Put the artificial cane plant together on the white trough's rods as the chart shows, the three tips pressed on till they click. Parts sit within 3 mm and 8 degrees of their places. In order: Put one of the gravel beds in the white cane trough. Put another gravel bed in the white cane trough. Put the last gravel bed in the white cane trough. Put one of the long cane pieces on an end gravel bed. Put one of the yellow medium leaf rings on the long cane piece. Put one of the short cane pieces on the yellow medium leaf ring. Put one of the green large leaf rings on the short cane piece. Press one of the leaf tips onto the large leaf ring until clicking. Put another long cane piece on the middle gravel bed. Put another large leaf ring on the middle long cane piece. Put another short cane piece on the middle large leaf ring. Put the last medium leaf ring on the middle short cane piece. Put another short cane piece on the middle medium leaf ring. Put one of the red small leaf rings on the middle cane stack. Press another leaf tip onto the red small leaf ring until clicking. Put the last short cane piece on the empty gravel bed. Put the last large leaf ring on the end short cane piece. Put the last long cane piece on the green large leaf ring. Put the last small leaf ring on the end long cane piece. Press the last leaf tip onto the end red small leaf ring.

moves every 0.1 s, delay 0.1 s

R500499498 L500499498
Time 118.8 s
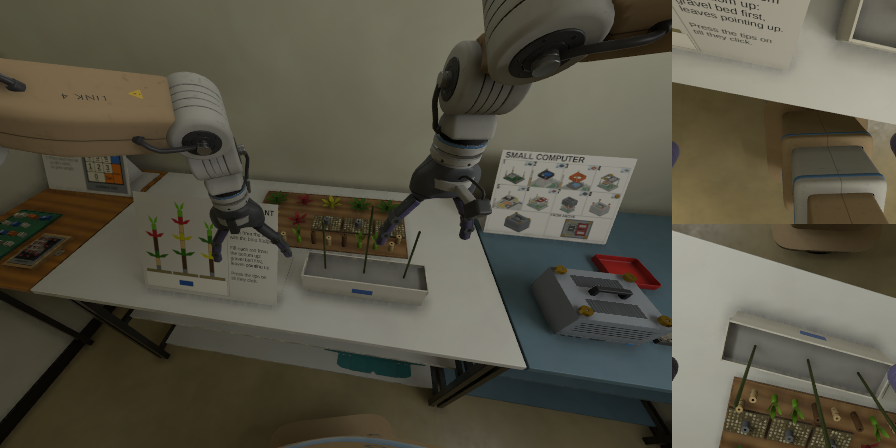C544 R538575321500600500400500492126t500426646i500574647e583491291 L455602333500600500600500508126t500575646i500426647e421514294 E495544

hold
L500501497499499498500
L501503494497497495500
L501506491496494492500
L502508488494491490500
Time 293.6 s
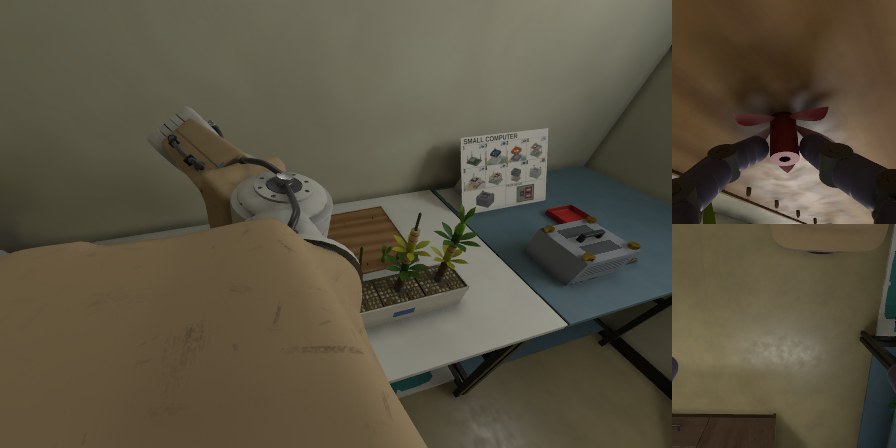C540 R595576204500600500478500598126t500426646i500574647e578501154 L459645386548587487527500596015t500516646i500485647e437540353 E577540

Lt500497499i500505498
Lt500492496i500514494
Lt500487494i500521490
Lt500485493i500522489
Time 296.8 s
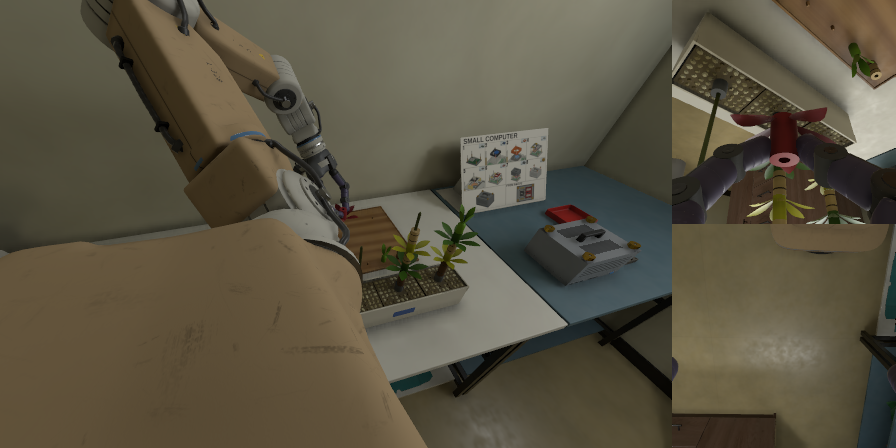C540 R594576204500600500478500598126t500426646i500574647e578501154 L510582366540587471559500581011t500514645i500487646e448495342 E577540

L539458488499519499500e521496513
L539456490499521499500e527495515
L538457488499520499500
L538464477499515499500e527492507
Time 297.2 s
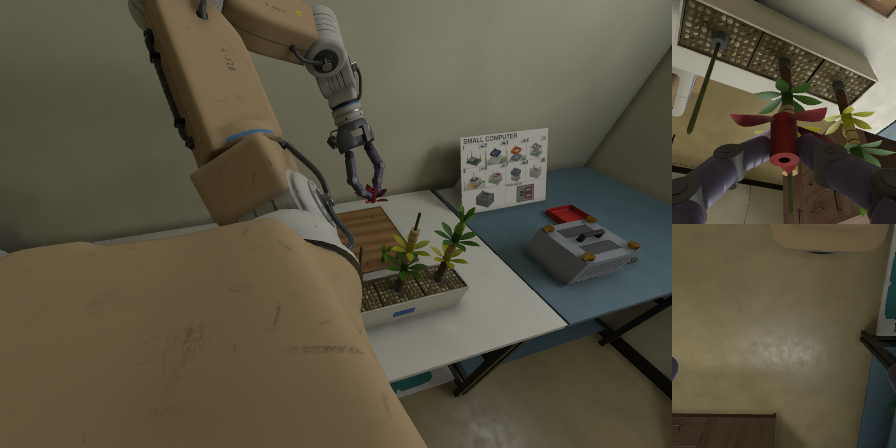C540 R594576204500600500478500598126t500426646i500574647e577501154 L526565361530587461579500561011t500514645i500487646e459491345 E577540

L536472467500510499500e515499507
L531484462
L524494464
L518501471
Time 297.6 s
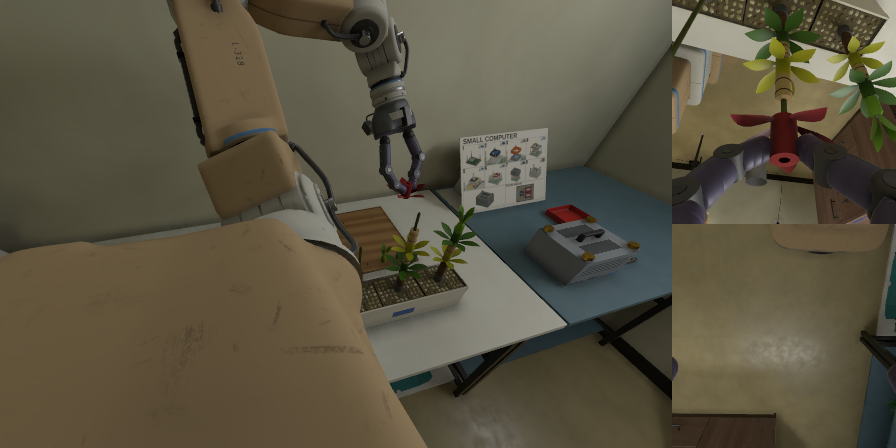C540 R594576204500600500478500598126t500426646i500574647e577501154 L538560347528587459583500556011t500514645i500487646e463492348 E577540

L513503481
L506502490
hold
hold
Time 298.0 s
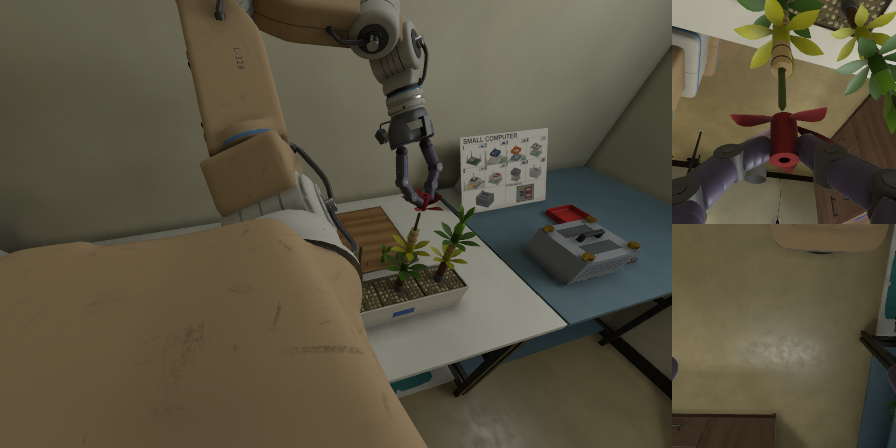C540 R594576204500600500478500598126t500426646i500574647e577501154 L540562343528587459583500557011t500514645i500487646e463494350 E577540

L499499499
hold
L499500499
L499501498
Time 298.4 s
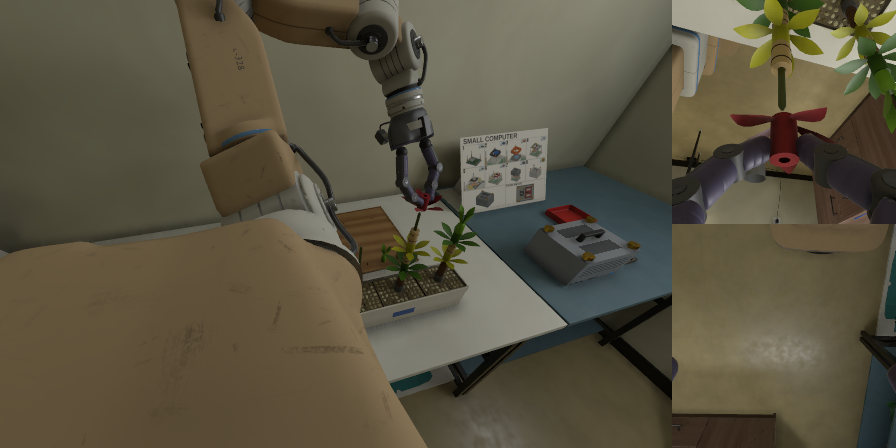C540 R594576204500600500478500598126t500426646i500574647e577501154 L540562343528587459582500557011t500514645i500487646e463494350 E577540

L499503498
L499504498
L499506498
L499508499
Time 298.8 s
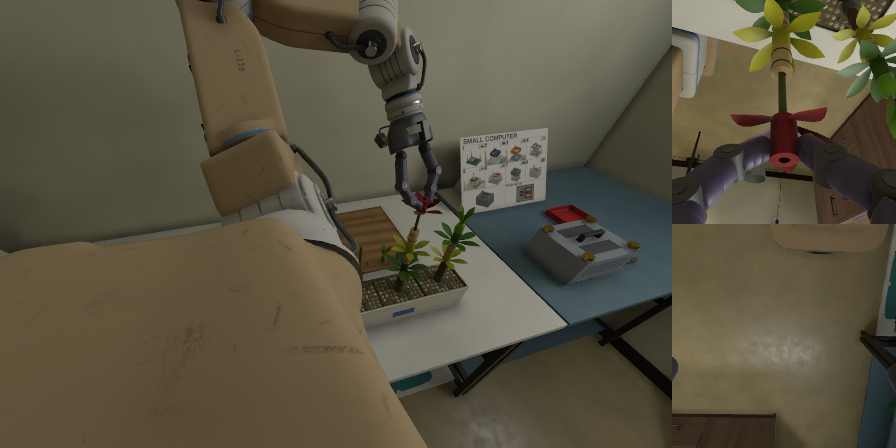C540 R594576204500600500478500598126t500426646i500574647e577501154 L541565343528587459583500556011t500514645i500487646e463495351 E577540

L499511499
L499514499
L499518499
L499519498
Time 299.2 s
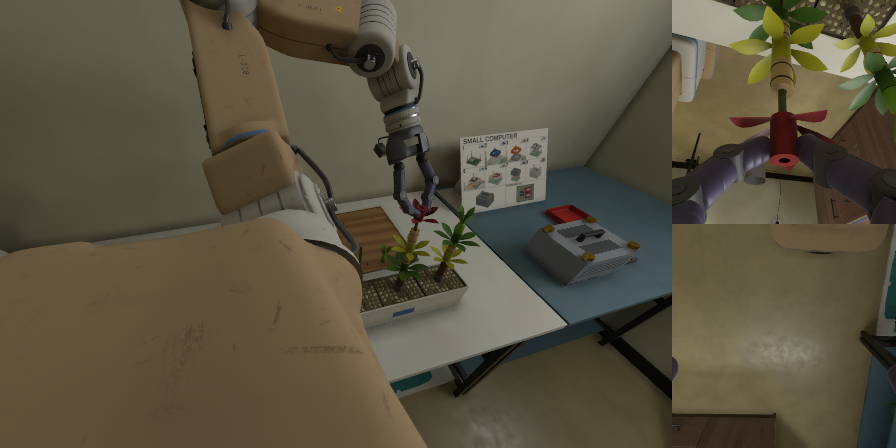C540 R594576204500600500478500598126t500426646i500574647e577501154 L540572343528587459583500556011t500514645i500487646e464497353 E577540

L499515498
L499509498
hold
L499500498
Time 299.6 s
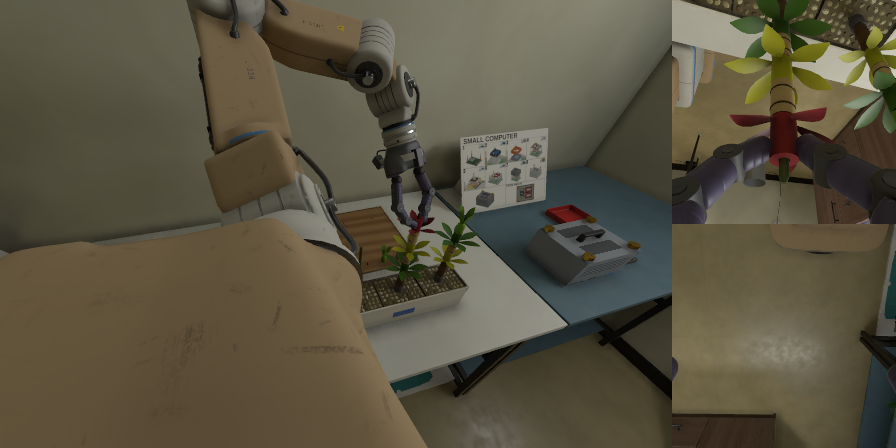C540 R594576204500600500478500598126t500426646i500574647e577501153 L540575343528587459583500556011t500514645i500487646e465499355 E577540

hold
hold
Lt500493498i500511496
Lt500501500i500501500
Lt500502500i500498500
Lt500504500i500496500
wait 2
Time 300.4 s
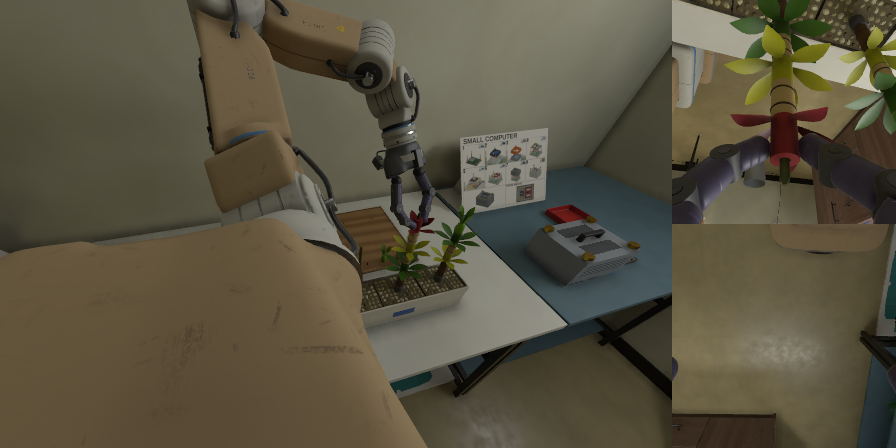C540 R594576204500600500478500598126t500426646i500574647e577501154 L540575343528587459583500556017t500517645i500483646e465499355 E577540

Lt500502500
Lt500502500
L497495502t500506500i500496500
L493489508t500507501i500495500
L486484517500499500500t500505501
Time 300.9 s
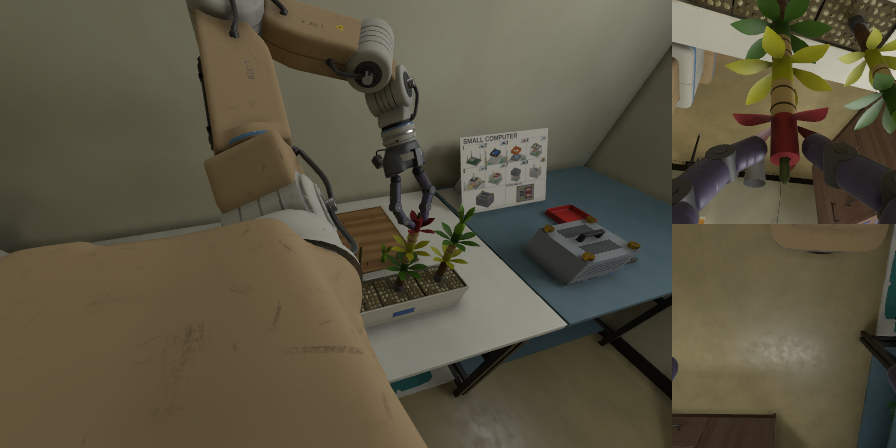C540 R594576204500600500478500598126t500426646i500574647e577501154 L539573346528587459582500557027t500523646i500479646e464499354 E577540

L479481527500498500500t500501500
L477492532500496500500t500499500
L481513535500493500500
L487532533500492501500
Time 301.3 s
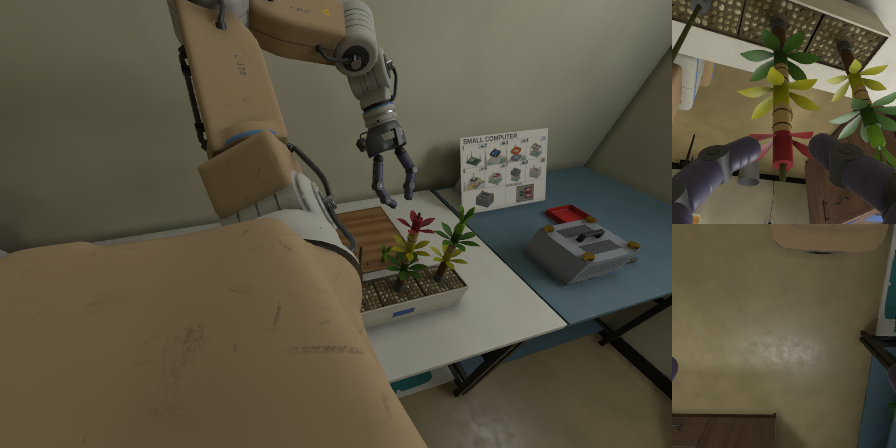C540 R594576204500600500478500598126t500426646i500574647e578501154 L532572358531586460579500561028t500523646i500478646e461497352 E577540

L492543531500491501500
L495547527501491501500
L496548526501491500500
L496549526501491500500
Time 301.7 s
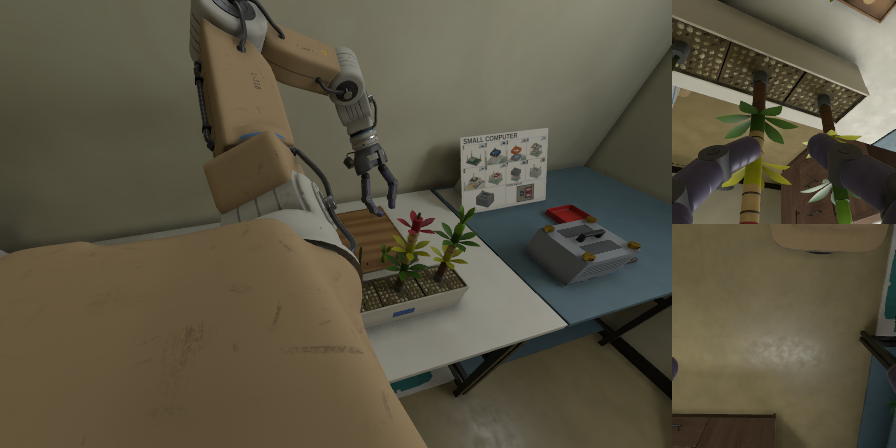C540 R594576204500600500478500598126t500426646i500574647e577501153 L529591370535586464571501571028t500523646i500478646e463507359 E577540

L497548526502491500500
L497548526502490500500
L497549527501490500500
L498547523501491500500
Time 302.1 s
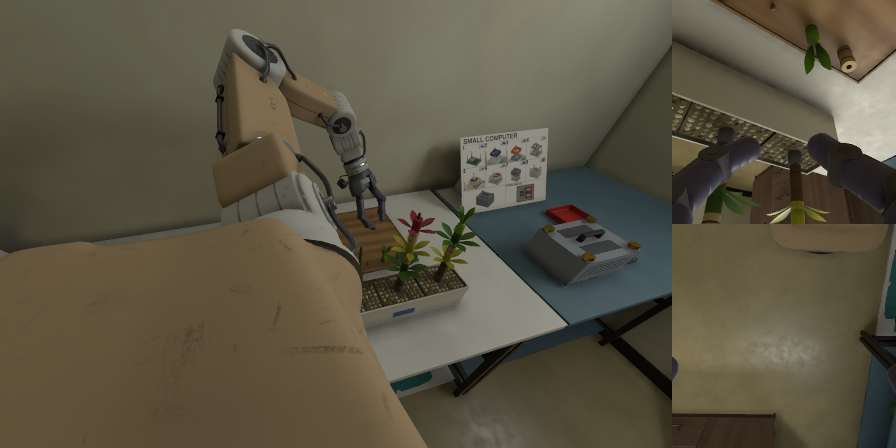C540 R594576204500600500478500598126t500426646i500574647e577501153 L529611382540586469561501579028t500523646i500478646e466520365 E577540

L501546517501491500500
L503540510501492500500
L505532503501493500500
L504520498
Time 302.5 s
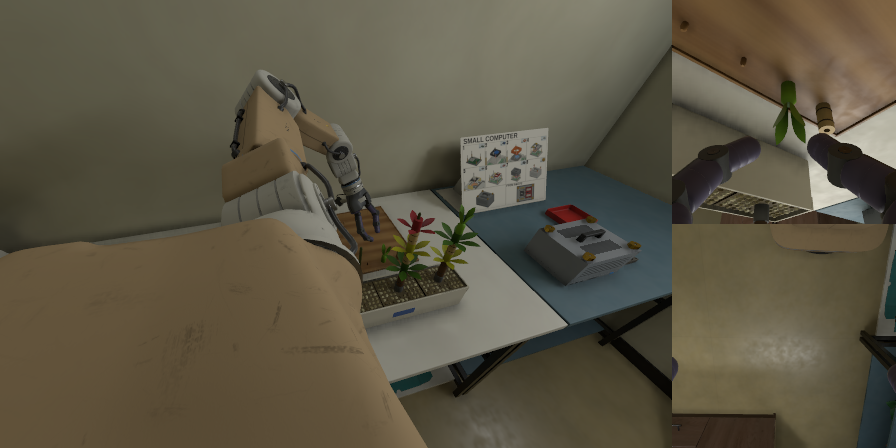C541 R594576204500600500478500598126t500426646i500574647e577501153 L530630387543586473552501586028t500523646i500478646e470532369 E577540

L503508497501498500500
hold
hold
L499498499
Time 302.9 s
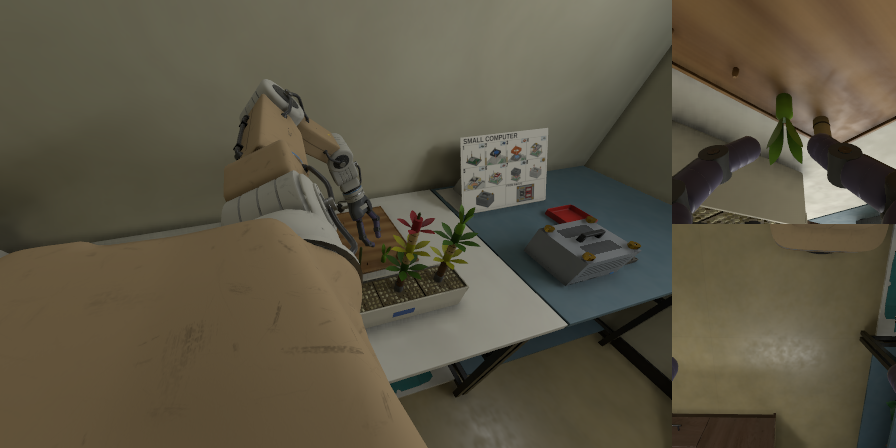C540 R594576204500600500478500598126t500426646i500574647e577501153 L531631387543587474551500586028t500523646i500478646e470533369 E577540

L501502498
L504507496
L507514494
L510519492
L511521492
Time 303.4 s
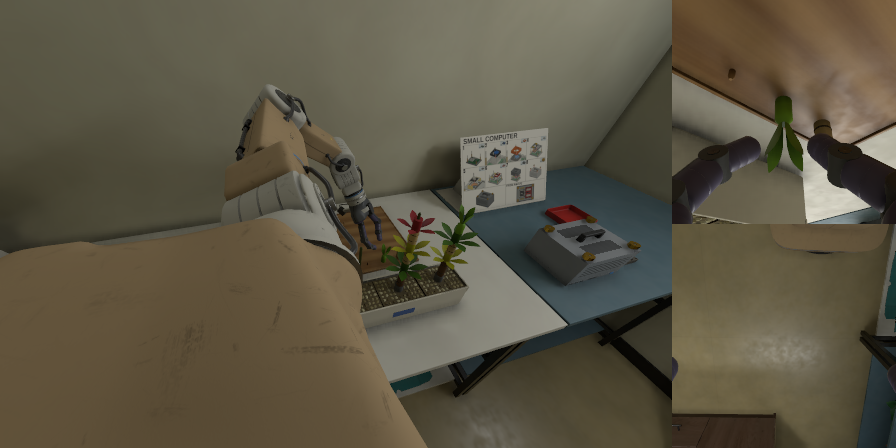C540 R594576204500600500478500598126t500426646i500574647e577501153 L533636386543586474551501586028t500523646i500478646e472539370 E577540

L511521492
L509518493t500498499i500503499
L507514494t500490497i500514495
L505509495t500496499i500506499
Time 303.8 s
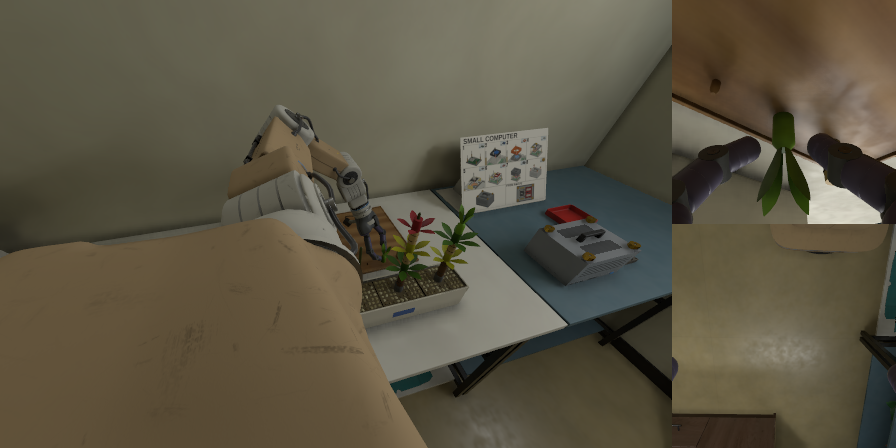C540 R594576204500600500478500598126t500426646i500574647e577501153 L537644383543586474551501586026t500522645i500479646e475546370 E577540

L503505497t500490497i500515495
L501502498t500502501i500498502
Lt500499500i500502500
Lt500501501i500500501
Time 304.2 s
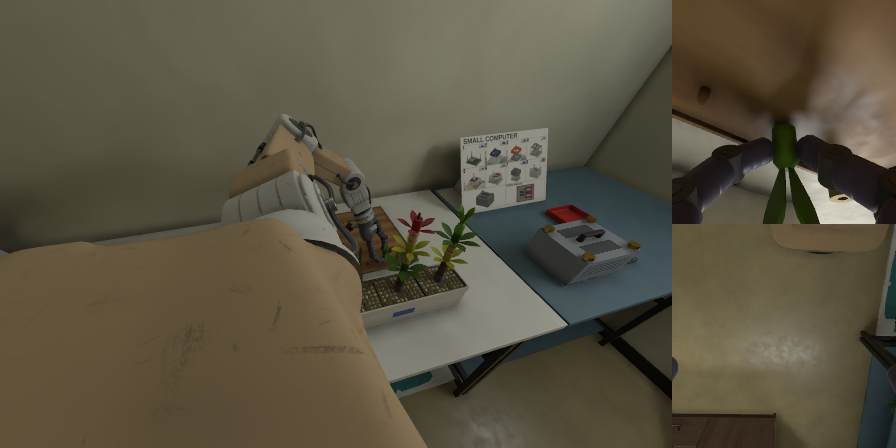C540 R594576204500600500478500598126t500426646i500574647e577501153 L539647383543587474551500586014t500516644i500486645e476548370 E577540

hold
Lt500494498i500509497
Lt500486494i500520491
Lt500481491i500528485
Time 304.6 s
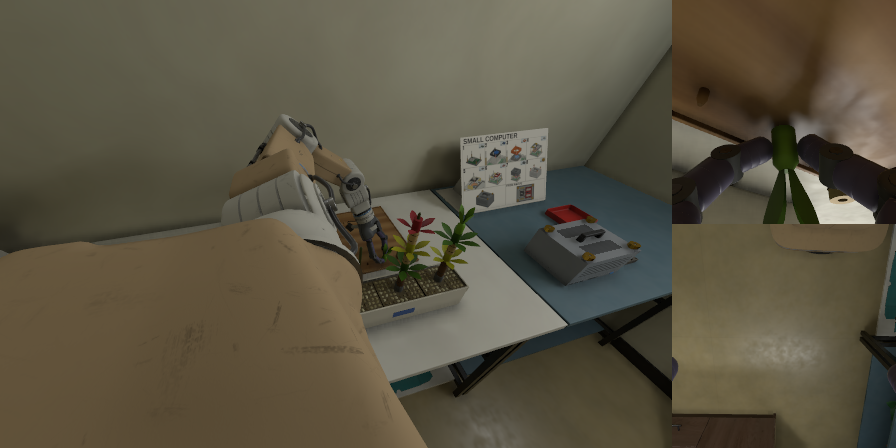C540 R594576204500600500478500598126t500426646i500574647e577501153 L539647382543587474551500586011t500515644i500487645e476548370 E577540

hold
L499497498t500481491i500528485
L499494498
L499491499
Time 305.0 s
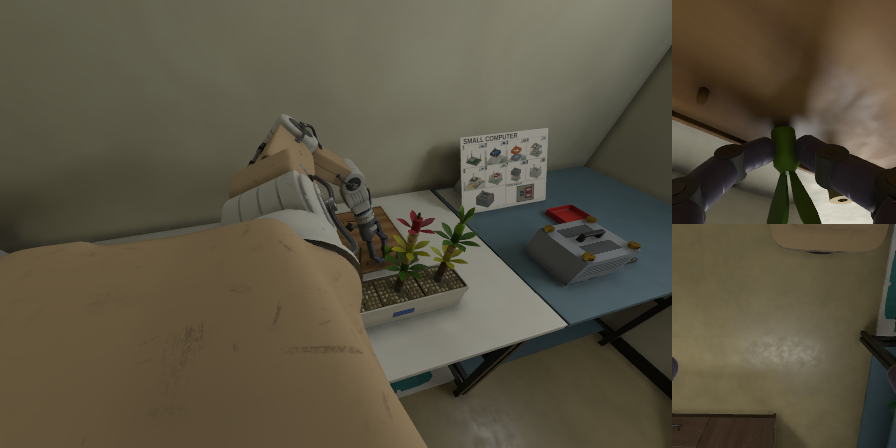C540 R594576204500600500478500598126t500426646i500574647e577501153 L539647382543587474551500586009t500514644i500488644e476548370 E577540

L499486499t500481491
L499482498
L499479498
L499480499
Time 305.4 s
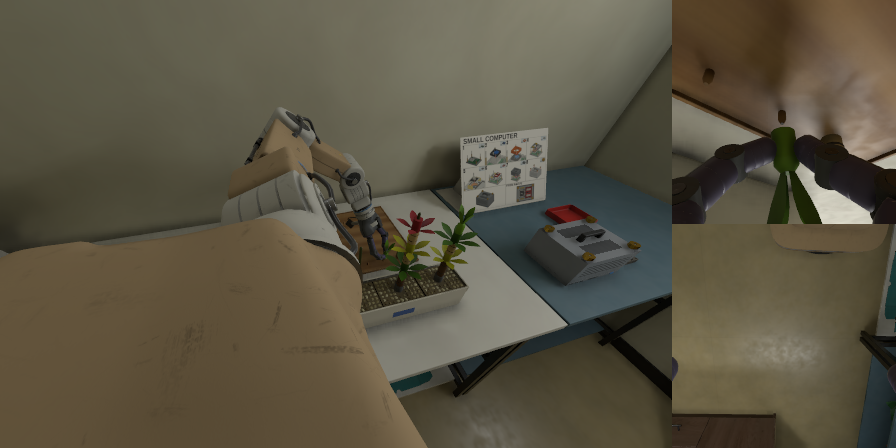C540 R594576204500600500478500598126t500426646i500574647e577501153 L539640382543587474551500586008t500514644i500489644e474543370 E577540

L499483499
L499488498500500500500
hold
L499497499
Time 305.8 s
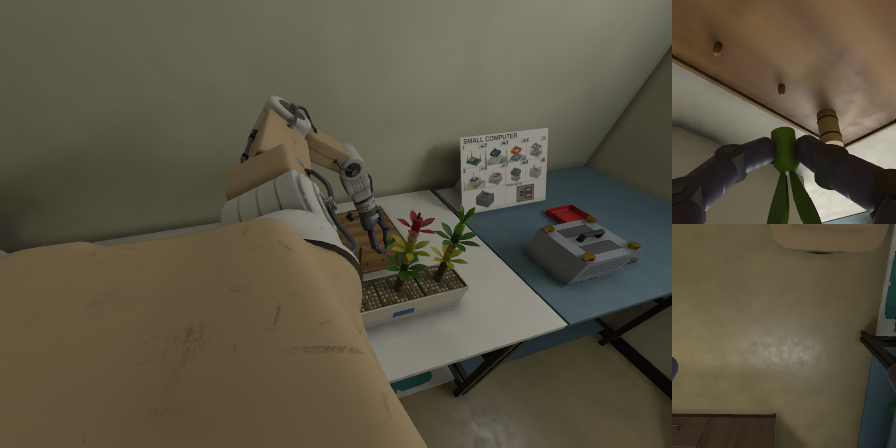C540 R594576204500600500478500598126t500426646i500574647e577501153 L539636382543587475551500586008t500514644i500489644e473539370 E577540

hold
hold
L499503499499500498500
L497508500498500495500
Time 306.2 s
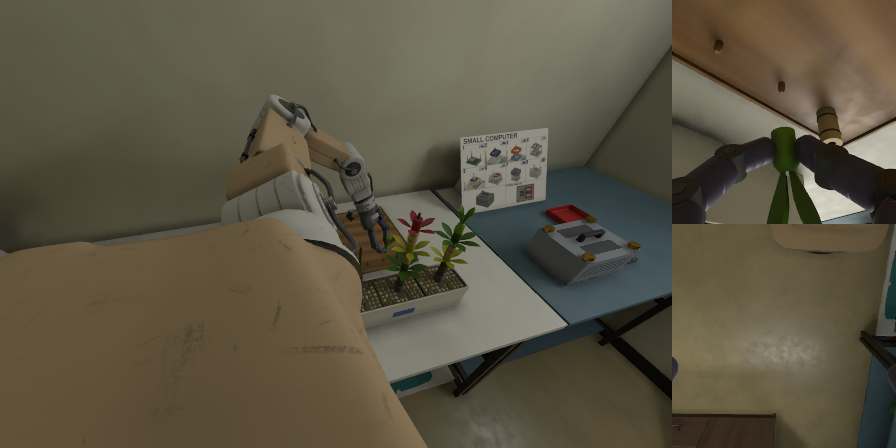C540 R594576204500600500478500598126t500426646i500574647e577501153 L539636382543586474551500586008t500514644i500489644e473540370 E577540

L496513500496500493500
L496515500496500493500
L497513500497500494500
L497511500498500496500
